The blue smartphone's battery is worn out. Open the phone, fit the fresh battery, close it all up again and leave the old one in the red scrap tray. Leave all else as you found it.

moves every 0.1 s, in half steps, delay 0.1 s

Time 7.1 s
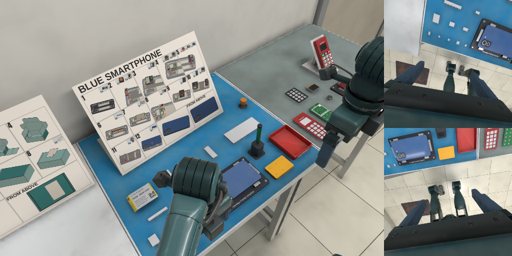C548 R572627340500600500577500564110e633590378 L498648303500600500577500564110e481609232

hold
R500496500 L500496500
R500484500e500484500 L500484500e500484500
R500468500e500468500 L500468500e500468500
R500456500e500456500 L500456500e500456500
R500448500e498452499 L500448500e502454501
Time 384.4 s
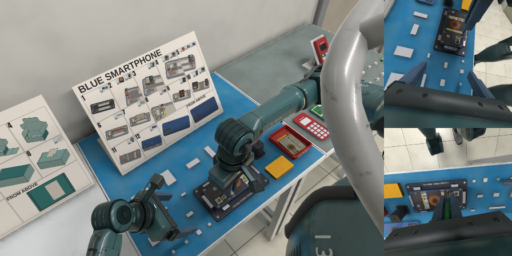C548 R516668339500600500415500447012e577621383 L484671327553576537558500418100e453632231

R502504501500616500500
R502504501500616500500
R502504501500612500500
R500504500500596497500
R500502500498576499500
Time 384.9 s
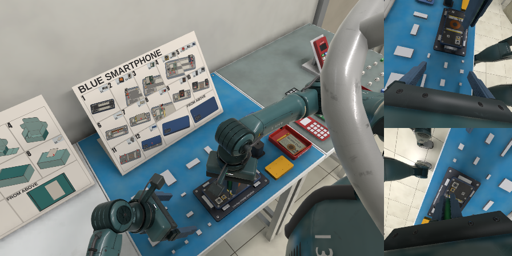C548 R516668339500600501409500542012e578627380 L484672327553576537558500418100e453632231

R502502501500544500500
R503504500500516500500
hold
hold
R501496498
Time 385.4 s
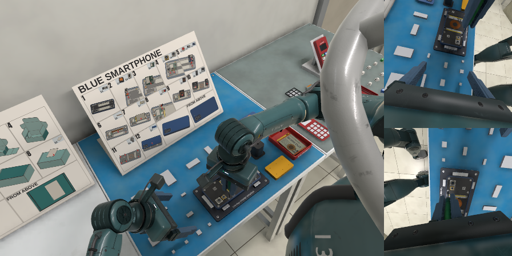C548 R516668340500600501419499559012e578629379 L484672327553576537558500418100e453632231

R501490498498492499500
R501490498498452499500
R500496500500406500500
R499498502500384500500
R500500500500380500500
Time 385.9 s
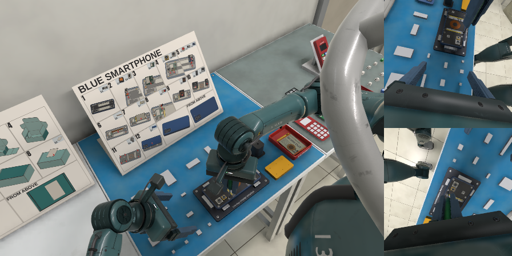C548 R516667339500600500402500518012e577626380 L484672327553576537558500418100e453632231

R502500501500382500500
R502500501500380500500
R500500500500380500500
R500500500500380500500e496470515
R499500502500380500500
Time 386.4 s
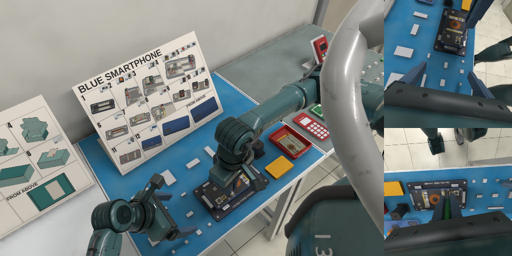C548 R516667339500600501438501421012e576619384 L484672327553576537558500418100e453632231

R499498502500380500500
R500498500498380499500
R500500500498380499500
R500500503500380500500
R502500501500380500500
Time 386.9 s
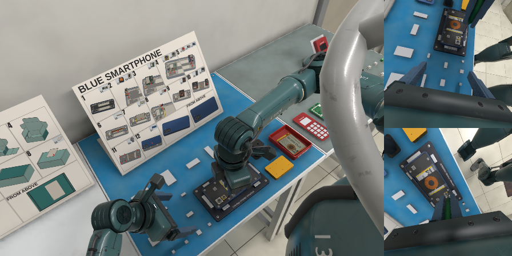C548 R516667340500600500541500409012e575613386 L484672327553576537558500418100e453632231

R500500500498380499500
R500500500498382499500
R499500502500380500500
R500500500499380502500
R500500500500380500500e495476506
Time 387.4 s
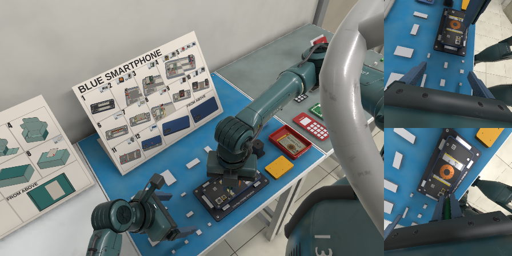C548 R516667340500600500600500494012e574608388 L484672327553576537558500418100e453632231

R500500500500380500500
R498498499500378500500
R500498500498380499500
R500500500498380499500
R498500499500380500500
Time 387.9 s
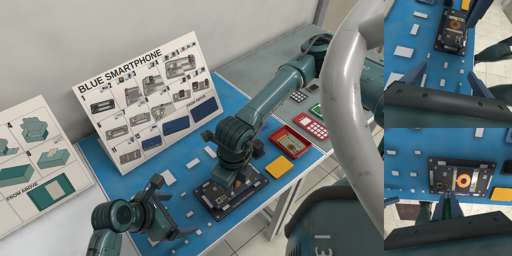C548 R516667340500600500551500586012e572602389 L484672327553576537558500418100e453632231

R498502499500380500500
R500502500500388500500
R500506500500428500500e496488502
R501508498
R500506500
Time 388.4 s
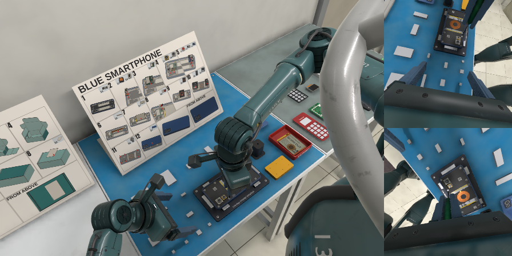C548 R516668340500600500468500595012e571599389 L484672327553576537558500418100e453632231

R500504500500506500500
R500502500500546500500
R500502500500588500500
R500502500500612500500
R502502501500616500500
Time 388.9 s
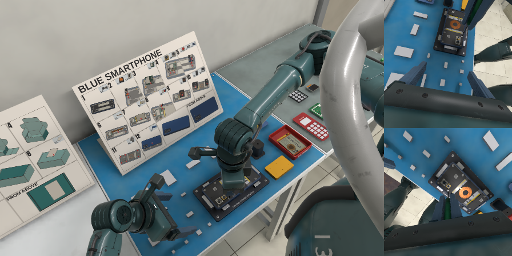C548 R516668340500600500519500598012e571601389 L484672327553576537558500418100e453632231

R502502501500616500500
R502502501500616500500
R502502501500616500500e505516497
R502502501500616500500
R502502501500616500500
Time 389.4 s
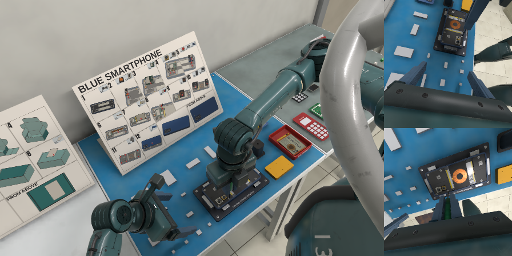C548 R516668340500600500591500542012e573605388 L484672327553576537558500418100e453632231

R500502500500616500500
R501502498500616500500
R501502498500616500500
R501502498500616500500
R500502500500616500500e505514497
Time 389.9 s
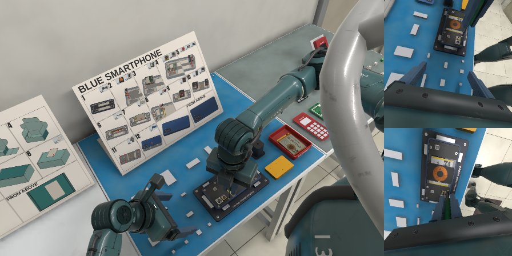C548 R516668340500600500575500434012e575612387 L484672327553576537558500418100e453632231

R500502500500616500500
R500504500500616500500
R500504500502614501500
R500502500502614501500
R500502500500616500500
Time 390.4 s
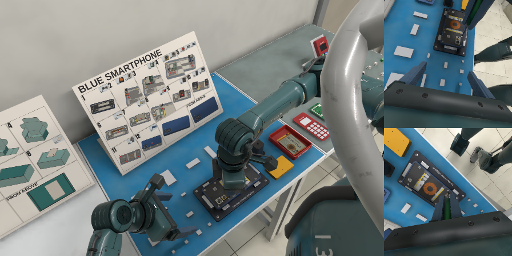C548 R517668340500600500491500400012e576615386 L484671327553576537558500418100e453632231

R498502499500616500500
R498502499500616500500
R500502500500616500500
R499504502500614500500
R499504502501616498500
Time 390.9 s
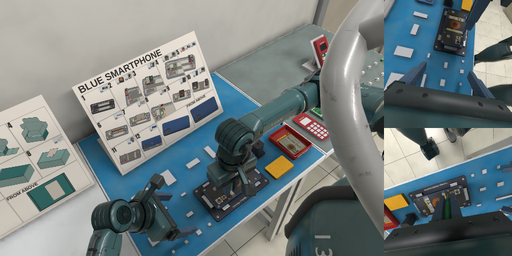C548 R516668339500600500409500458012e577622383 L484672327553576537558500418100e453632231

R499502502501616498500
R499502502502612501500
R500504500502596501500
R500504500500574500500
R500502500500544500500
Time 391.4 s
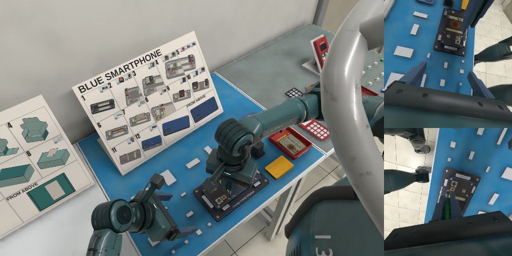C548 R516668339500600500413500550012e578629378 L484671327553576537558500418100e453632231

hold
hold
hold
R500496500
R500490500500490500500
R500490500500450500500e494478513
